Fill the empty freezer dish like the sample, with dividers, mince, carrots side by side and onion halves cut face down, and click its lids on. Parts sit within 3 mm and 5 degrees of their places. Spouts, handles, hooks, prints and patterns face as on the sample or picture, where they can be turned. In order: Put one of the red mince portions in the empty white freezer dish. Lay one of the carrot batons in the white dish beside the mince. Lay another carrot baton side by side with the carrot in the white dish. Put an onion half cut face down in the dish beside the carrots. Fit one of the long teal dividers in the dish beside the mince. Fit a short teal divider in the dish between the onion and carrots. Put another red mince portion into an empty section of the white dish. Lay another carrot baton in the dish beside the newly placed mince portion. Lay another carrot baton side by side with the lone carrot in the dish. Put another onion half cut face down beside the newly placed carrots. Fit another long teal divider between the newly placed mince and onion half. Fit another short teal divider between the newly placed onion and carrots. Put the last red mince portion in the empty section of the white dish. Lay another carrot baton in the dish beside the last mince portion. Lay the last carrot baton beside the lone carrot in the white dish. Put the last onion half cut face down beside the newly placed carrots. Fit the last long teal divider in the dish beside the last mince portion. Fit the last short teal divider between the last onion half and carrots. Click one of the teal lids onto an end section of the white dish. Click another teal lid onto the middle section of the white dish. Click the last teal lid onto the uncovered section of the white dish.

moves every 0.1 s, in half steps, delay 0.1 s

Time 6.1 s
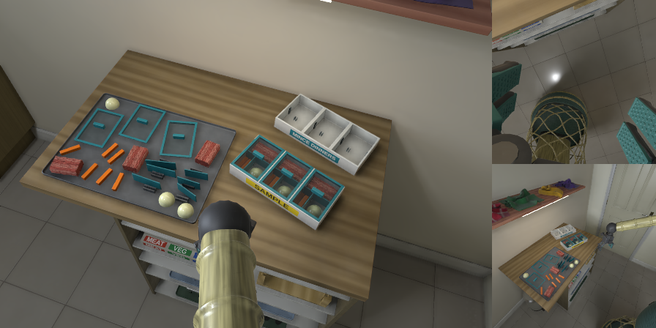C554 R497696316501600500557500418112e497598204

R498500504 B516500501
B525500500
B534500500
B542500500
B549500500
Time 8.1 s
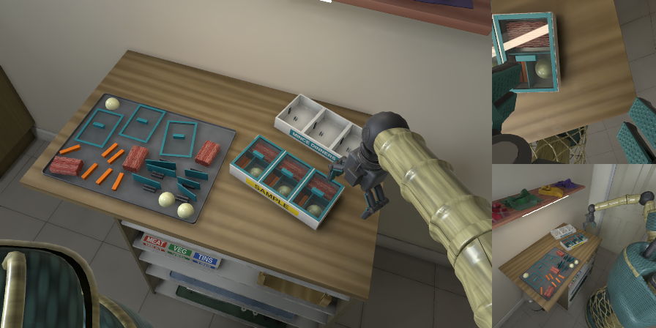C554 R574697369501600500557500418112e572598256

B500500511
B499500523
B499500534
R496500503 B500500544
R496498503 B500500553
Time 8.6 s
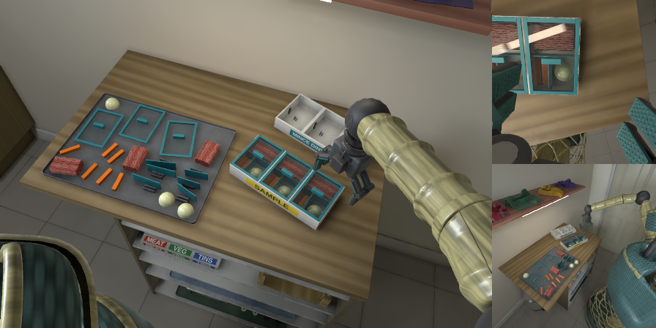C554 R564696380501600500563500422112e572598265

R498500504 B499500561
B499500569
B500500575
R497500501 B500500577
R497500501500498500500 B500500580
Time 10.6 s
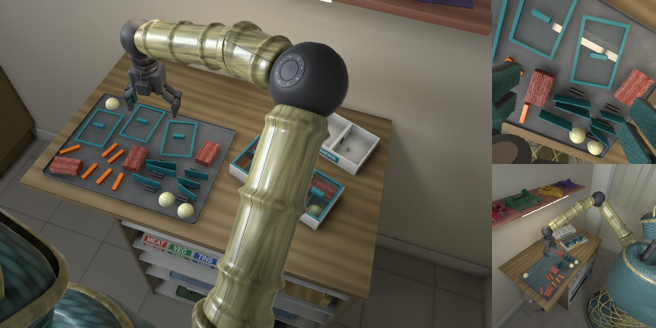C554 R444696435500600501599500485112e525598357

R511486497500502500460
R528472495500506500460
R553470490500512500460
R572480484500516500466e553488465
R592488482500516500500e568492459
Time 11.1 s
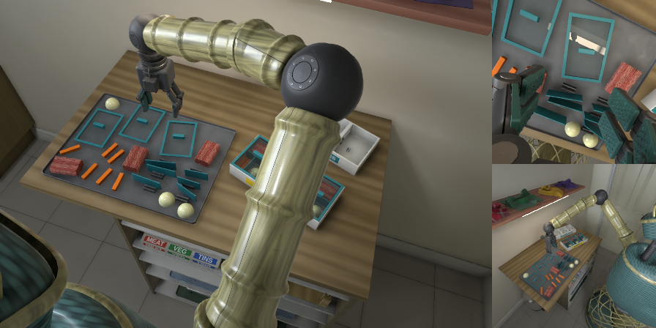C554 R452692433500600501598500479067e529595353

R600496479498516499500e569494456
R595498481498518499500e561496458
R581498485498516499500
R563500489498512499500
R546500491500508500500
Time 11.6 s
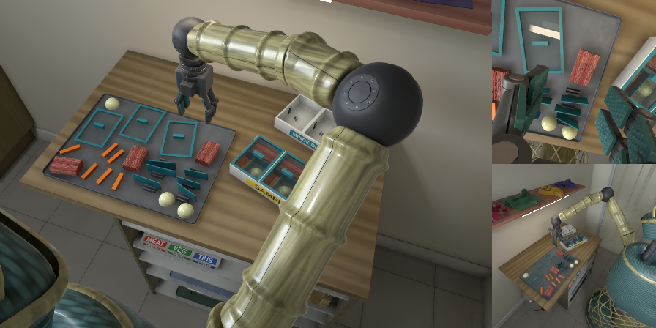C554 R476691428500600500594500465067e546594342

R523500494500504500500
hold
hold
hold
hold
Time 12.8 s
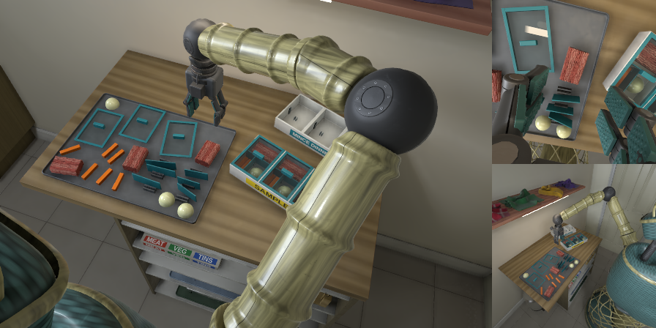C554 R481691427500600500593500462067e550593338

R500508500
R498524499e503510511
R498544499e505516516
R500560500500502500500e501520519
R500572500e498524524
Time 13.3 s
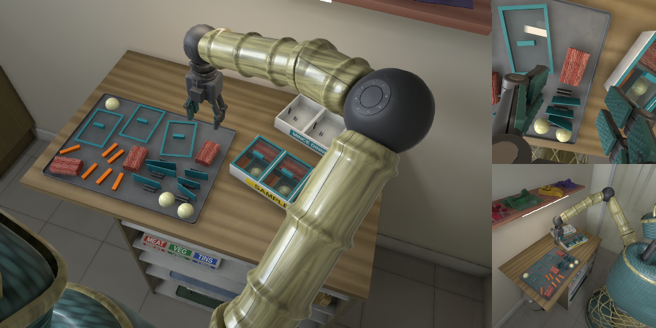C554 R480696427500600500593500462067e550595340

R498580499e496526528
R498580499e495526529
R499574497500502500500e495526527
R499560497e496522520
R498546499
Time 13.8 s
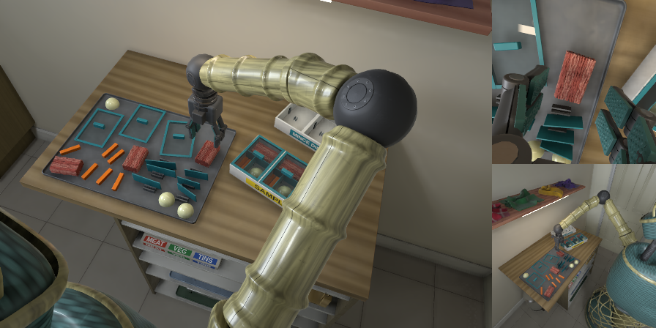C554 R480716427500600500592500461067e549602348

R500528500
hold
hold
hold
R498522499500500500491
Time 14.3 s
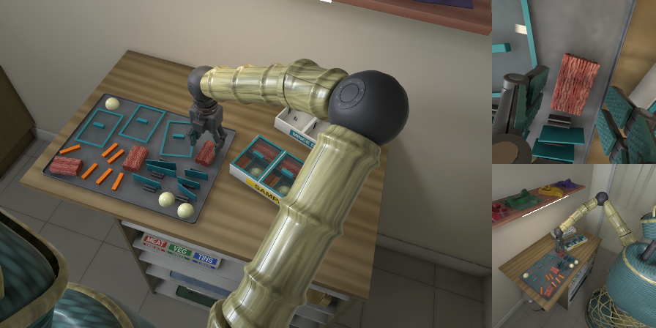C554 R480723427500600500592500460067e548604350

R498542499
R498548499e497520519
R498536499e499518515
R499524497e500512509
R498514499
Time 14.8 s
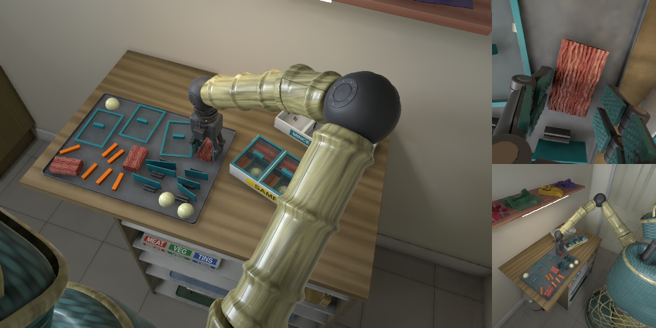C554 R480732427500600500592500460058e548608354

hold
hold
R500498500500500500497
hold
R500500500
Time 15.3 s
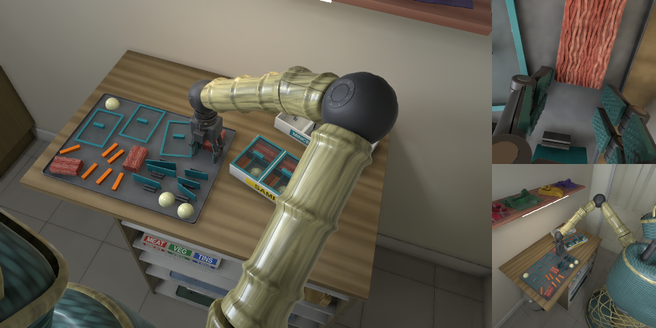C554 R480734427500600500592500461058e547609354

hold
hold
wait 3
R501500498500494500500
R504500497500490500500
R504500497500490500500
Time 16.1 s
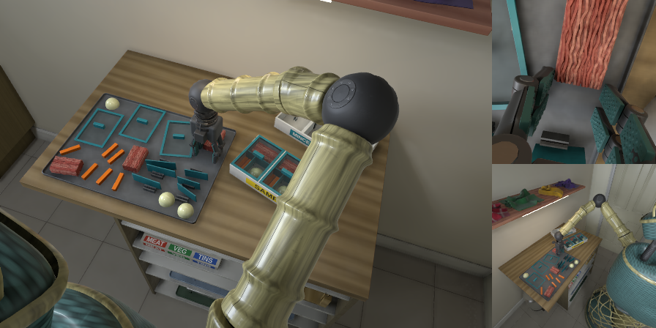C554 R481734427500600500593500463055e548609354

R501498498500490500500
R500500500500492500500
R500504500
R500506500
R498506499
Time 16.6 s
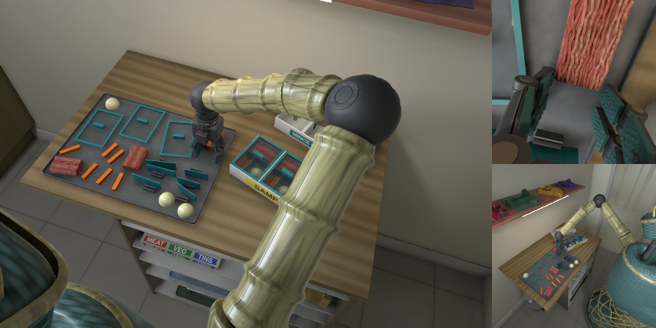C554 R481734427500600500595500469055e549610354

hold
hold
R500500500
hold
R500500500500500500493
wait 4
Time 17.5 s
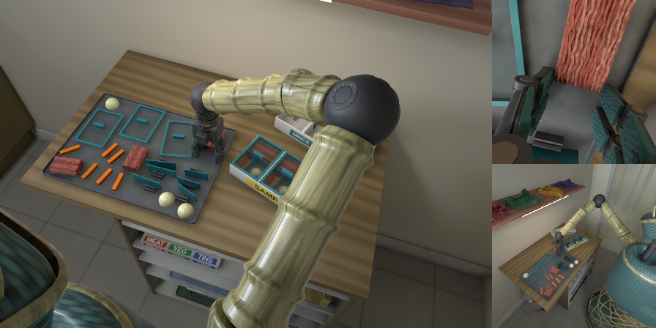C554 R481735427500600500595500469054e548610354

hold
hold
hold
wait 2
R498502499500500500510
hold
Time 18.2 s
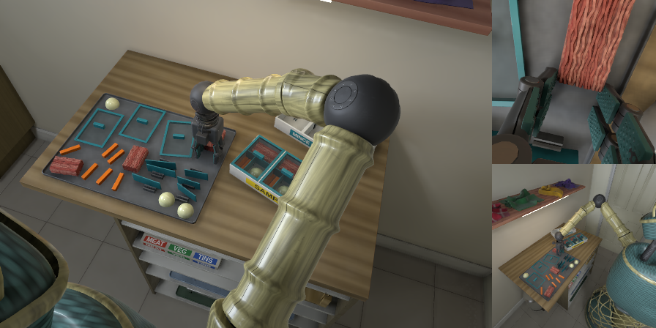C554 R481735427500600500595500469048e549610354

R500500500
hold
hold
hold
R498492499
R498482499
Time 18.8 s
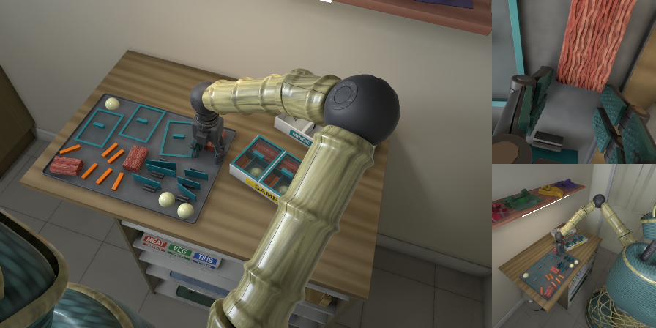C554 R481735427500600500595500469058e549610354

R500472500e506490489
R500466500e509490487
R499464502e507488488
R500466500500500500509e502486488
R500472500e501488489
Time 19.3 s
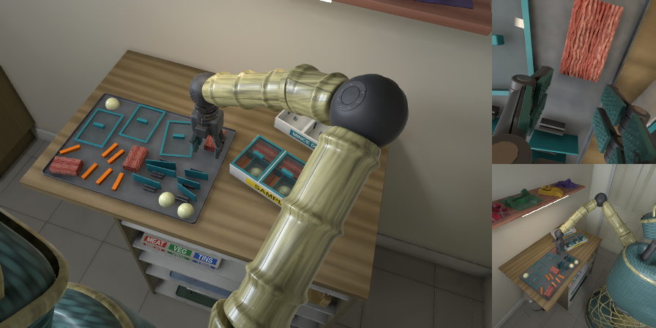C554 R481727427500600500595500469058e550607352

R498478499e502492492
Re502496496
hold
R500500500
hold
hold
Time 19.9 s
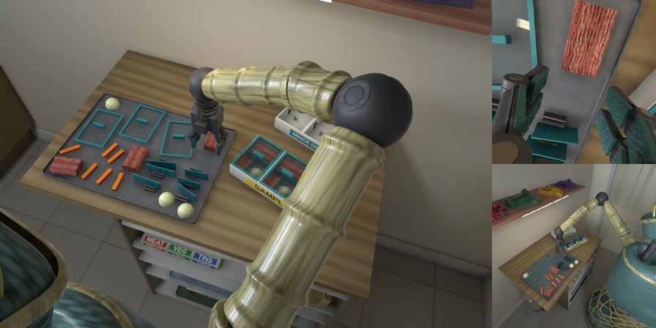C554 R481723427500600500595500469067e550605350

hold
R503504515500498500491
R508510532
R514514551500496500500e497528523
R516516559500494500500e496534528
R515514552e497530523
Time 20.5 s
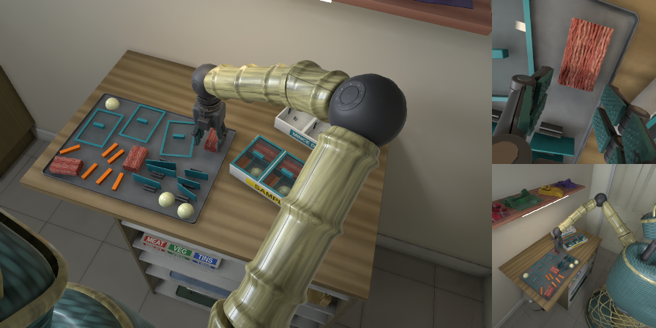C554 R483725433500600500596500471058e550609353

R512512536501496498500e496522516
R506520519
R501528507
R498532499502500501500
R498528499
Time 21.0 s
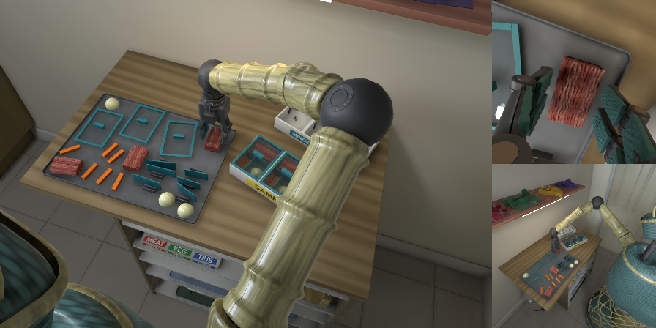C554 R485730441500600500596500474058e548615358

R498518499
R500508500
hold
hold
R498500499500500500494
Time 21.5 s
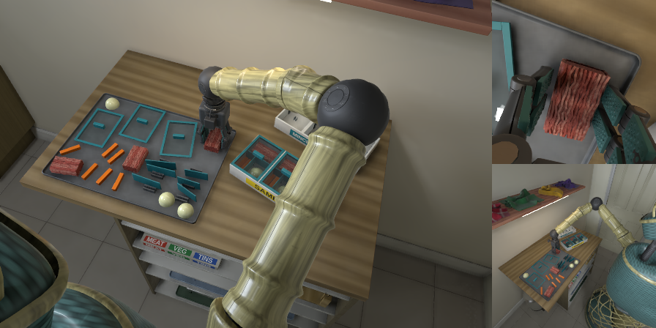C554 R485735441500600500596500474058e548617359

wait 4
R500500500
hold
hold
R500500500500500500494
hold
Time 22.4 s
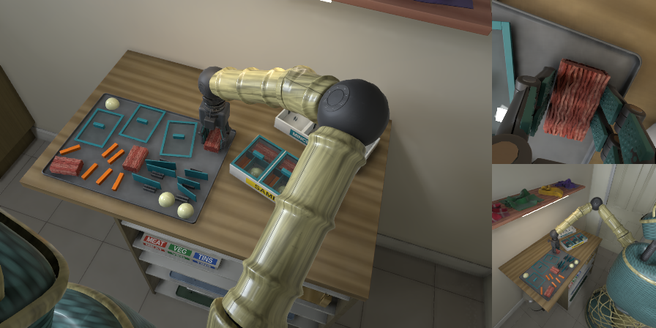C554 R485735441500600500596500474052e548617359

hold
hold
hold
hold
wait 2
R498482499
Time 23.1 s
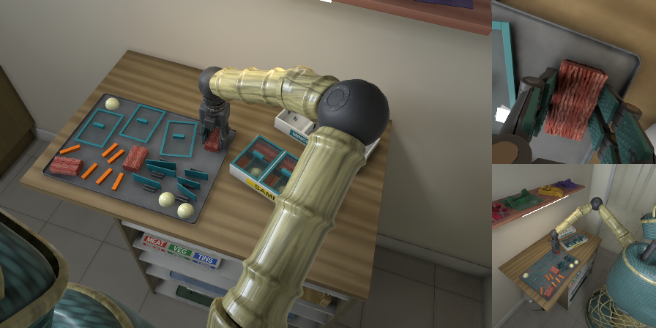C554 R485735441500600500596500474047e548617359

R500460500e507486488
R510438503500492500500e515482481
R522428510501482498500e520482476
R548430521499472497500e529492475
R570442531499466497500e539506478
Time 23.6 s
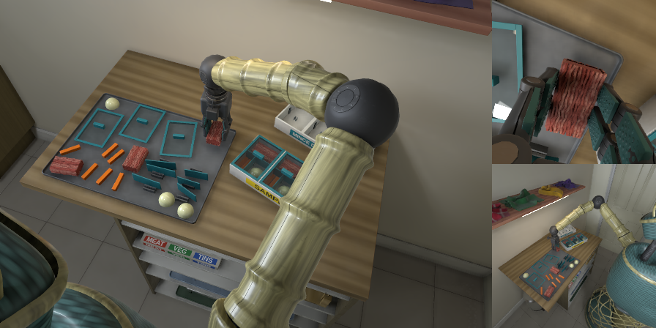C554 R488724442500600500598500480046e551613355

R585458537498462499500e541518483
R590474540501460498500e539524487
R592484541501460498500e537528490
R590490540502462496500e532530495
R592494541502462496500e530532496
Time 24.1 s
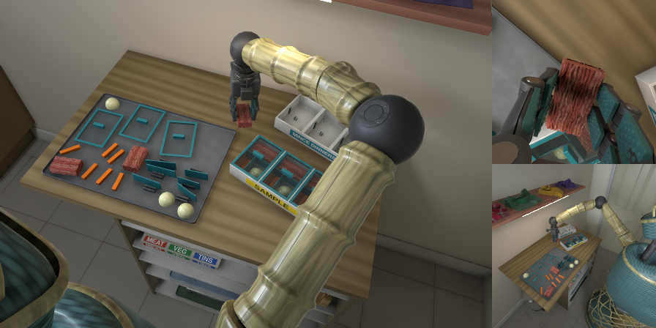C554 R510713452502600500599498515046e561618351

R595498542502460496500e526534498
R594502540501460498500e522532501
R592502541502460496500e521534502
R592506541504462497500
R592512541504460497500
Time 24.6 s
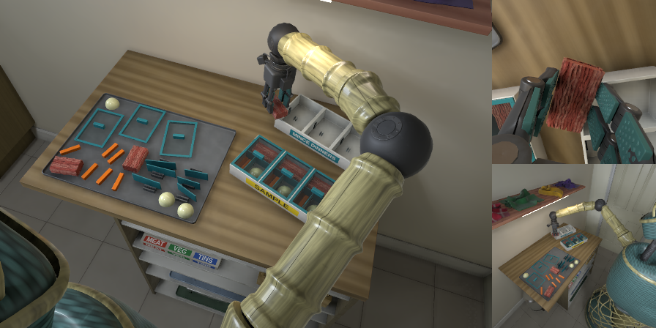C554 R535713463504600502587496549046e568627351

R582518538504460497500
R567520532504462497500
R551520523504470497500
R533520515502478496500e506528506
R514512508
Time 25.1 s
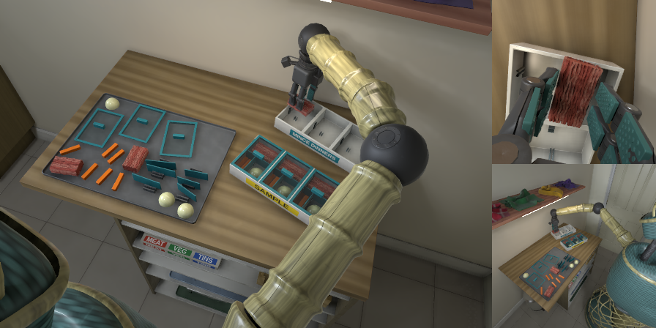C554 R556718472504600505565494576046e571637353

R504506502
hold
hold
hold
hold
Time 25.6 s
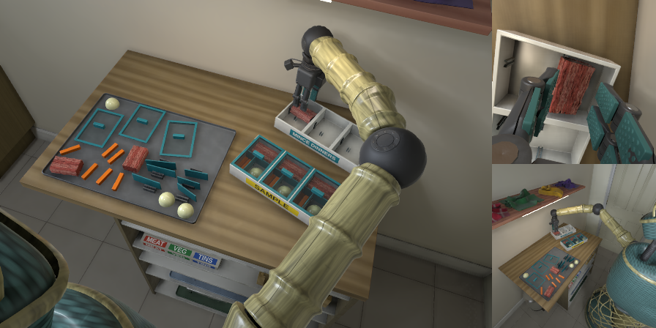C554 R558720473505600505561493579046e572639353

R497500501
hold
hold
hold
R498490499511500492508
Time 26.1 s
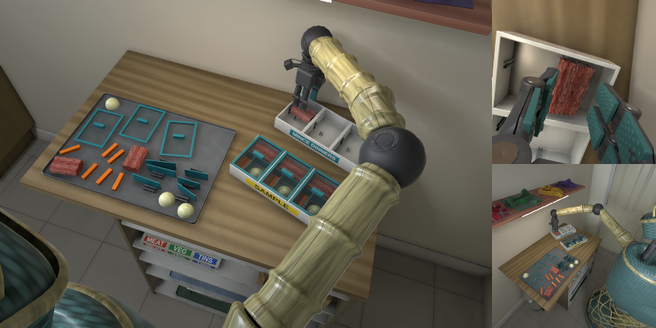C554 R558720473505600505561493579046e572639354

R497482496523500483500
R494480485528500479500
R492484477528500479500
R494492478528500479500e517460459
R494498481524498481500
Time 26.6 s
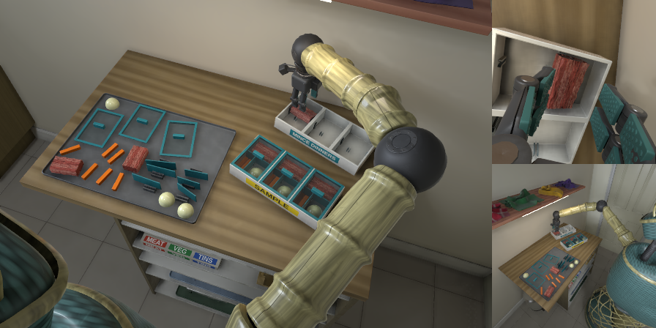C554 R557717471518595524559470575054e575629346

R495500488516498488500
hold
hold
hold
hold
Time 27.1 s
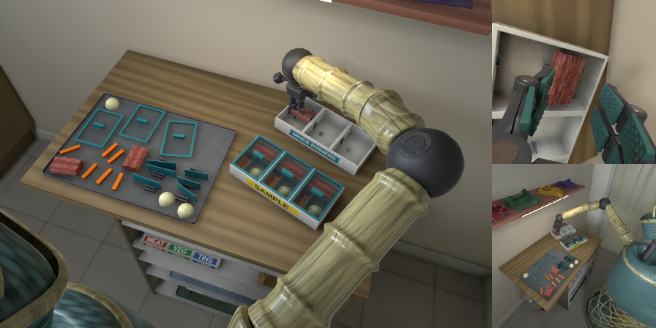C554 R556716468527590535555456571054e577625341

hold
hold
R500498500
hold
hold
R498498499
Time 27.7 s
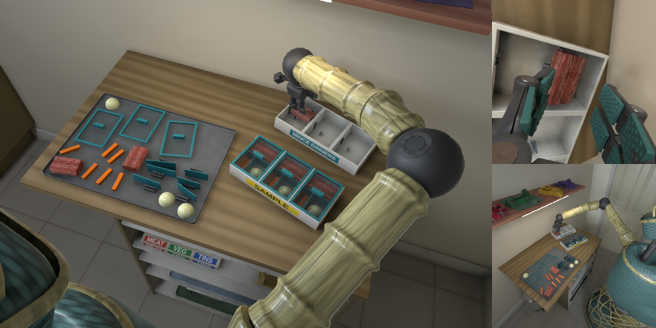C554 R557716468527590535555456571054e577625341

hold
R498510499
R497532501
R497548501500502500500
R499550502e500520513
R500538500e503520511
R498522499
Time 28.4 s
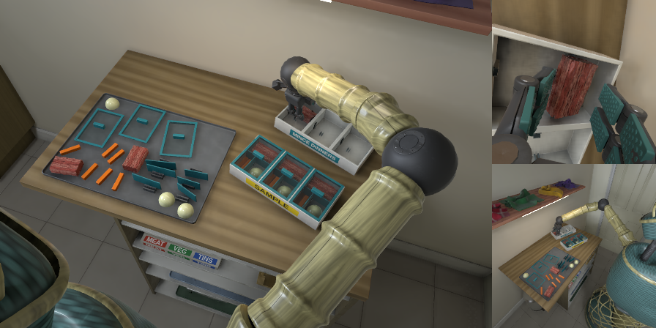C554 R556725469527590535555456571054e576628343

R500512500
R503502506
R508498511
R510498515
R510498515
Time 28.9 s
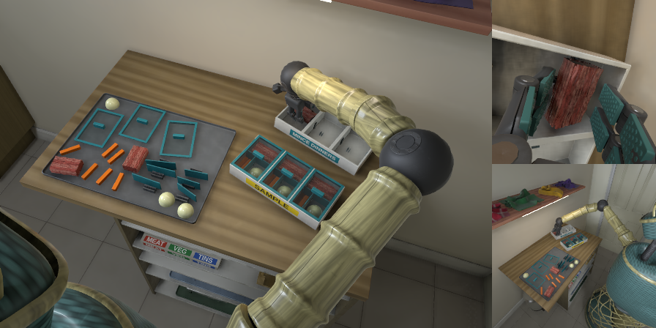C554 R557728470527590535555456571054e576630345

R512498516
R510498515
R506500510
R503500506
hold
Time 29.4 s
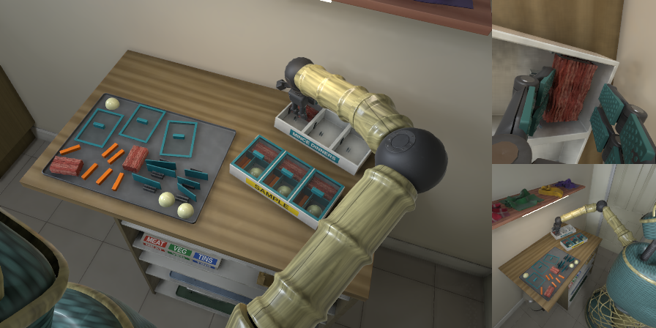C554 R560728474527590535555456571054e575631347

hold
hold
R497478496
R494458494e505486487
R483440489
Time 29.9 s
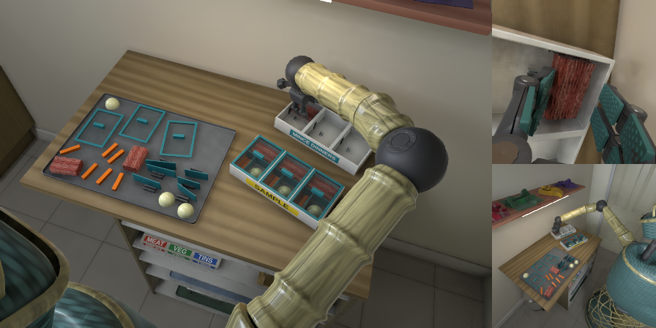C554 R560725474527590535555456571054e575631346

R467440482
R437456473497504501500
R413482460495510502479e478470502
R401494456494518503500e470472509
R398498454494524506500e462470516
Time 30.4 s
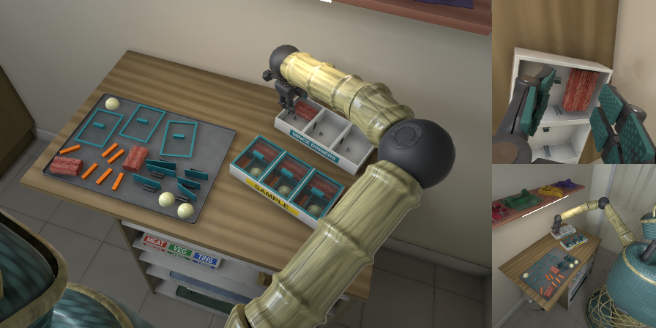C554 R548715468527590533558457569053e573622344

R398498454493528505500e457472520
R398500454493528505500e455474524
R398500454493528508500e455476524
R399500455493528508500e456480522
R399500452493528508500e454482523
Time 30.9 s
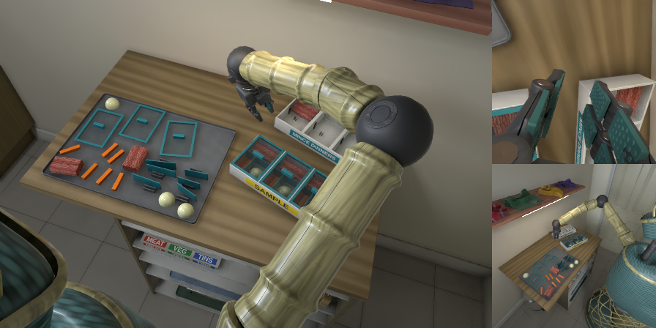C554 R519715454529593521577464553033e562615348

R398502454493528508500e454484523
R398502454495528509500e454486523
R398500456495528509500e455486521
R398500454495528509500e453486520
R398500454495530509500e451486519
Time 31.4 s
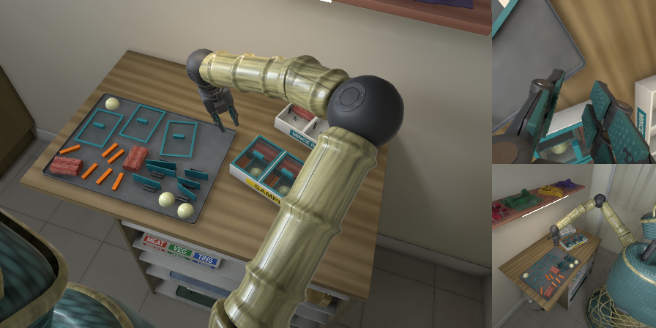C554 R492715441526596510590472533033e550610354

R398500454497528510500e454488518
R397500455497528510500e455488516
R401500456497528510500e453490515
R398500456499528511500e451490515
R398500454500528509500e452488513
